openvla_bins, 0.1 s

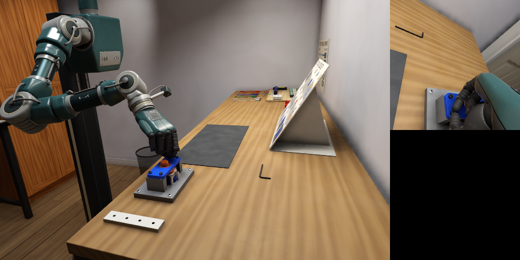R -74 77 667, 11 97 23, 66 10 -74, 0, tips 16 36 107, 19 53 108, 7 45 63, -10 43 56, -22 41 51. Base. Camera 318, -6 -95 -30

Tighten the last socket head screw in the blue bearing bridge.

128 128 128 128 128 128 0 128 128 128 128 128 128 128 128 128 128 128 128 128 128 128 128 128 128
